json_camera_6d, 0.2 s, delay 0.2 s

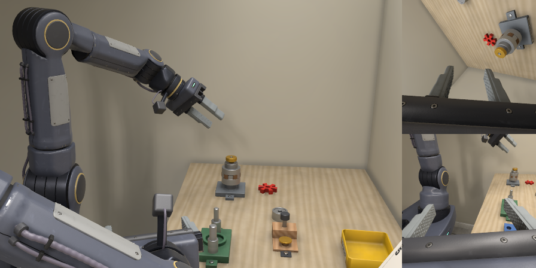R -83 150 743, -22 -16 96, 97 -9 21, 110. L 33 -40 1262, 77 59 27, -54 36 76, 48. Base. Camera 560, 0 -96 -29
{"right": {"position": [-0.083, 0.150, 0.743], "rotation": [-0.048, -0.983, -0.179, 0.974, -0.086, 0.211], "gripper": 0.110}, "left": {"position": [0.033, -0.040, 1.262], "rotation": [-0.351, 0.726, -0.591, -0.540, 0.359, 0.762], "gripper": 0.048}, "base": [0.000, 0.000, 0.000]}

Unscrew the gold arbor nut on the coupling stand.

{"right": {"position": [-0.083, 0.149, 0.743], "rotation": [-0.049, -0.983, -0.179, 0.974, -0.087, 0.211], "gripper": 0.110}, "left": {"position": [0.046, -0.028, 1.281], "rotation": [-0.768, 0.640, 0.024, -0.168, -0.237, 0.957], "gripper": 0.048}, "base": [0.000, 0.000, 0.000]}
